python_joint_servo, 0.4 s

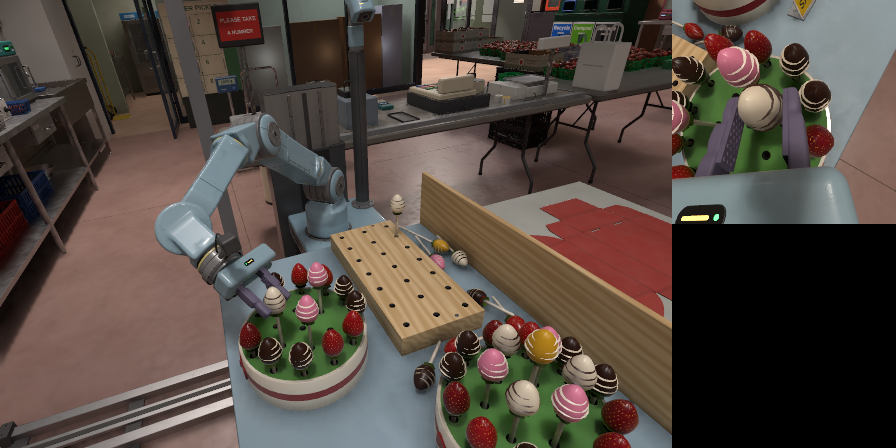R joints 45 46 15 61 32 73 64, 699 -295 167, 71 51 -50, 60 -80 3, 33. Torso joints 351. Base. Camera 1153 -314 556, -83 26 -50, 34 94 -7
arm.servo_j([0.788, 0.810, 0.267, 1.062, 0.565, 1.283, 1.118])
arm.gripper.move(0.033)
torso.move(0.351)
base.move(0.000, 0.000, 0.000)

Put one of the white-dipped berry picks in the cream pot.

arm.servo_j([0.791, 0.817, 0.270, 1.082, 0.578, 1.264, 1.100])
